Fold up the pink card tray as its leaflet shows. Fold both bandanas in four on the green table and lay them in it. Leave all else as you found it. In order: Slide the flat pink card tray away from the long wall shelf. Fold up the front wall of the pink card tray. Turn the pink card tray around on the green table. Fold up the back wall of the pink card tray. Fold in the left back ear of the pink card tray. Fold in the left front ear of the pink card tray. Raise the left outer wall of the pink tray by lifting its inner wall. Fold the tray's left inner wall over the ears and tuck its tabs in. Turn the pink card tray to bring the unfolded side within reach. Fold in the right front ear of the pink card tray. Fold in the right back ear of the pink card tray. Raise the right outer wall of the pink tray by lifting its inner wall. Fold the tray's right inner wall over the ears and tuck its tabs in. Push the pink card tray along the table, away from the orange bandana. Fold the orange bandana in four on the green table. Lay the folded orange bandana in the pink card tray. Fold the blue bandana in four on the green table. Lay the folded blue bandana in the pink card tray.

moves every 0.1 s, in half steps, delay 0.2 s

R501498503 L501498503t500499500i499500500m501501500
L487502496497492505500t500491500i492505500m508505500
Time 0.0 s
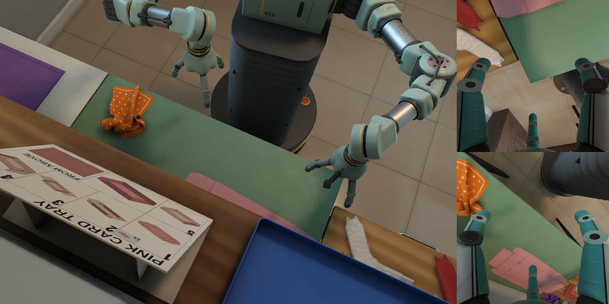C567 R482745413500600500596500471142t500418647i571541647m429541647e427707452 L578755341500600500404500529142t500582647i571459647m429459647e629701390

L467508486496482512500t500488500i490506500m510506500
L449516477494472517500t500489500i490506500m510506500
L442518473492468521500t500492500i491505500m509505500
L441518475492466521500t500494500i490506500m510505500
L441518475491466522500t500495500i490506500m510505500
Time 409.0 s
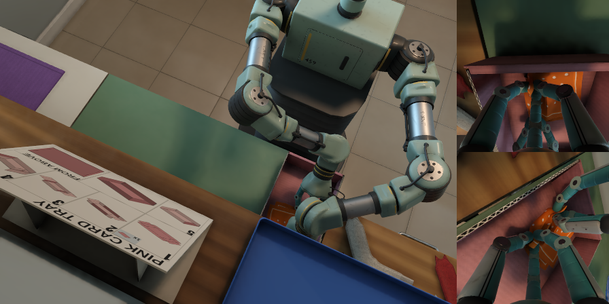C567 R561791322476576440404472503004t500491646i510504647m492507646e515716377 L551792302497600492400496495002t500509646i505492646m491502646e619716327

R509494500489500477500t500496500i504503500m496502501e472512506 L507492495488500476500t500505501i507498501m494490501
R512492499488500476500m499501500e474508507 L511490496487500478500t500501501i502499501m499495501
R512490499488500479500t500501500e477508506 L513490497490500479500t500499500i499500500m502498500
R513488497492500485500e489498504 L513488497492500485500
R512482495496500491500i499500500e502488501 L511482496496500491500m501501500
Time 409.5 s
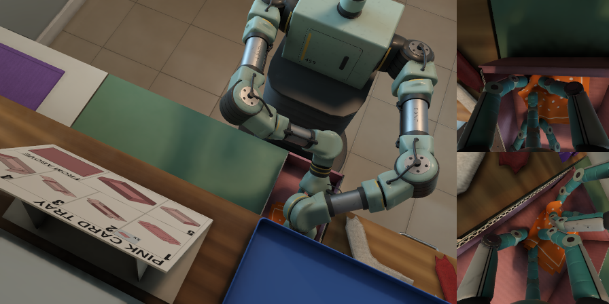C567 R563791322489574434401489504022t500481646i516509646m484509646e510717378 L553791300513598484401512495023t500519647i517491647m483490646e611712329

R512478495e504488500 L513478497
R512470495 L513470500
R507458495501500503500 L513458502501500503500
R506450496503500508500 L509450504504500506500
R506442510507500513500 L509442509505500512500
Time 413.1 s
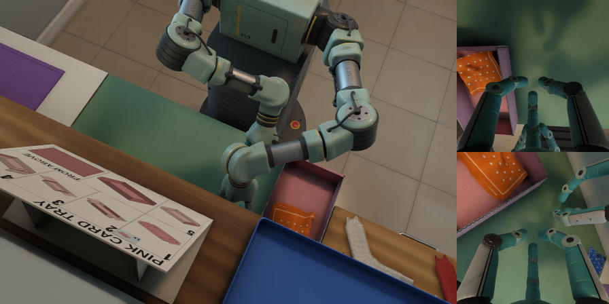C567 R519768352481576438403478503020t500482646i515509646m484510646e471695405 L508769327502599489400502495021t500518647i516491646m484491646e575700354

hold
hold
hold
hold
hold
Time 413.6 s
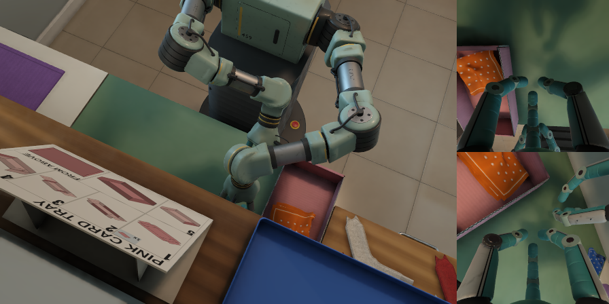C567 R521769351480576438403477503020t500482646i515509646m484510646e471695405 L510769327501599490400501495021t500518647i516491646m484491646e575700354

hold
hold
hold
hold
R494498504500506491500t500494500i506503500m495503500 Lt500505500i504497500m495498500
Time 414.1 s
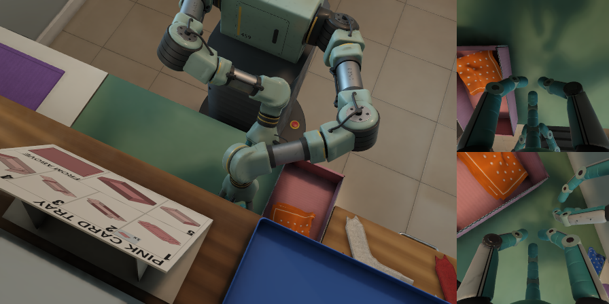C567 R521768351480576438403477503020t500482646i515509646m484510646e471695405 L510769327502599490400501495021t500518647i516491646m484491646e575700354

R487498503502512483500t500486500i513507500m488507500 Lt500512500i510494500m490494500
R475498501502518479500t500484500i515508500m486508500 Lt500511500
R462498499503518477500
R449500499503518477500
R437502500501518476500 L501496503502498501500
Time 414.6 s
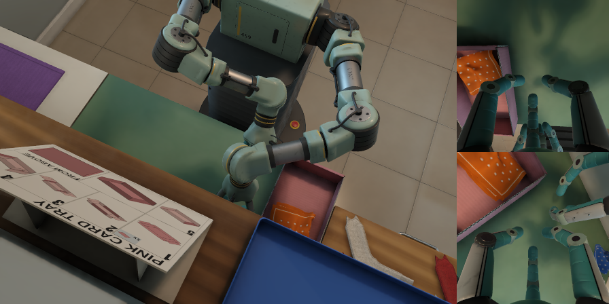C567 R519769352483578440402485509042t500470646i524514646m475514646e466696405 L509769327502599489400501495037t500528647i523487646m477487646e575700354

R428502500500518478500 L503496504508492506500
R420502500502518479500 L504494504517486511500
R411502498503518477500 L507494508523482516500
R403504496503518477500 L510492512527480518500
R396504497503518477500 L513488513527480518500
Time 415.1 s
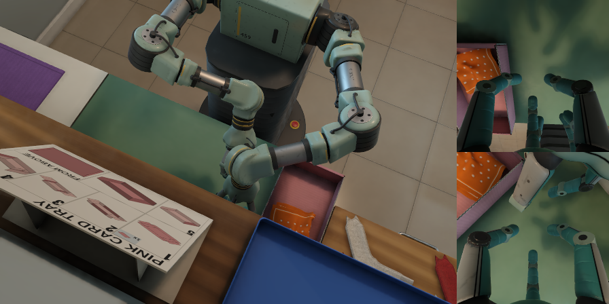C567 R505769351489582443403503523054t500465646i530518646m470518646e449702409 L510769327499600494400498490044t500530647i526485647m474485646e577701353

R392506497502518479500 L515486519525480517500
R387504497500518478500 L518486522525480517500
R385506498501518476500 L521484524525480517500
R382506499503518477500 L522482527527480518500
R381506496503518477500 L524482528527480518500
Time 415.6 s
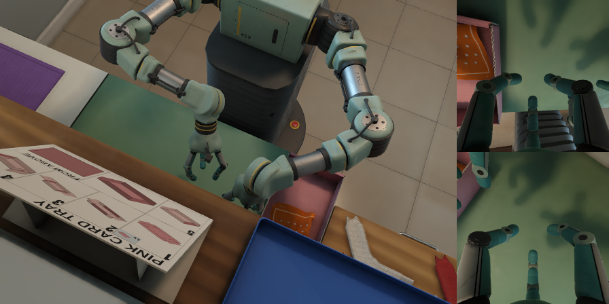C567 R481771349496584446409519537054t500465646i531518646m470518646e427710421 L512767331484598513404488473044t500530647i526485647m474485646e586706352

R381506496502518479500 L525480530527480518500
R383504497500518478500 L529480532528480516500
R385504498502518479500 L530478533526480515500
R389504498503518477500 L530478533525480517500
R394504496503518477500 L528480534525480517500
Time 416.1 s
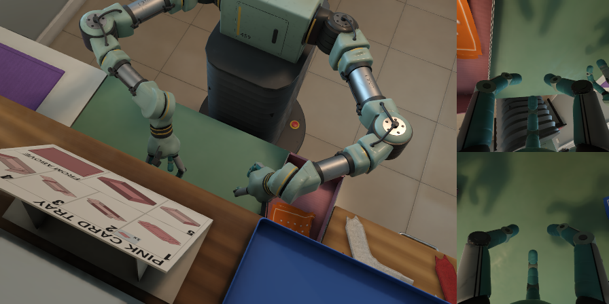C567 R452773348505585448422536551054t500465646i531518646m470518646e409719439 L518762338466589530413482454044t500530647i526485647m474485646e602713353

R399506496501520476500 L528480534527480518500
R405504497500520478500 L528480534527480518500
R411504498502518479500 L529480532527480518500
R420502498502518479500 L529480532527480518500
R430504501502518479500 L527482531527480518500
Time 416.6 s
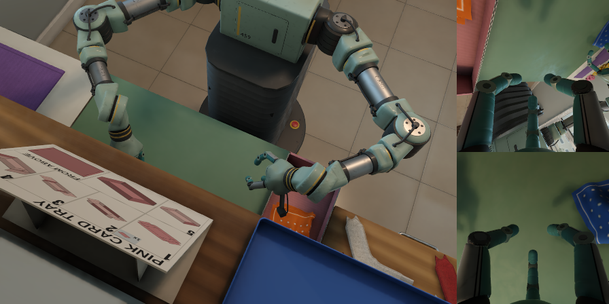C567 R431775346513585448436547561054t500465646i531518646m470518646e405724445 L523758345450577539423482438044t500530647i526485647m474485646e614718356

R442502500501518476500 L526484529527480518500
R453500501501518476500 L522484527525480517500
R466500501502518479500 L521486524525480517500
R477500502501518480500 L518488522528480516500
R488498501500512487500 L517490520527480518500
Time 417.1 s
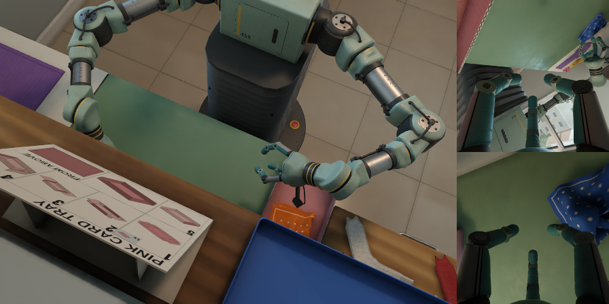C567 R415776345521583448455556570054t500465646i531518646m470518646e404728447 L529754351434561544437486423044t500530647i526485647m474485646e628724362

R496498503 L513492518527480518500
R499496502501502498500 L511494514525480517500
L506496510523480516500
L504496504517486511500
hold
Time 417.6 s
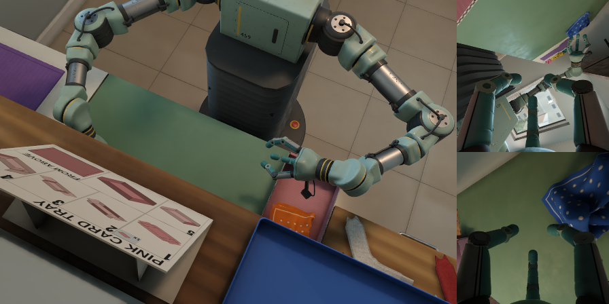C567 R412776345524581446466559573054t500465646i531518646m470518646e404730448 L532752355420541543452496413044t500530647i526485647m474485646e638730369

hold
R501498503
hold
hold
hold
L498498504
